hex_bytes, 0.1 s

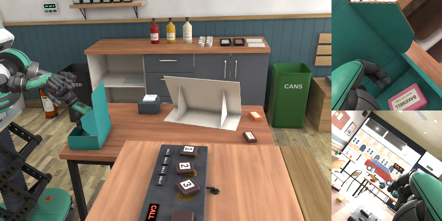R -418 428 1099, 69 72 9, 71 -70 9, 55, tips 15 -1 124, 15 94 125, 6 43 74, -10 40 66, -21 39 60. L -444 724 1367, 0 100 0, -97 0 22, 58, tips 15 -10 124, 24 -83 125, 7 -83 125, -10 -40 66, -21 -40 59. Base. Camera 814, -2 43 90, 100 5 0

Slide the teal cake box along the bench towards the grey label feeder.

8008008008008008006F48008008008008008008008008008008008008008008007698A77D97E57FA7AA635800800800800800800800800800800800800800800800800800800
